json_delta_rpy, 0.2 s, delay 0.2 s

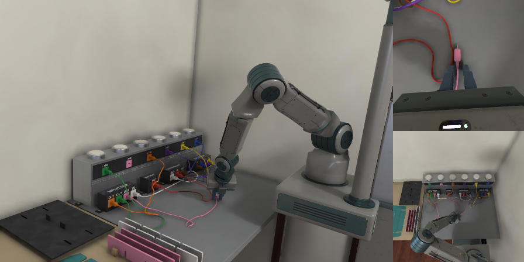R 437 113 20, 32 -38 -87, -78 -63 -1, 18. Camera -154 1229 573, 53 -82 -22, -83 -55 8

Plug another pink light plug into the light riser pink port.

{"arm": {"position": {"x": 1.9, "y": -3.0, "z": -0.2}, "grip": 0.26}}
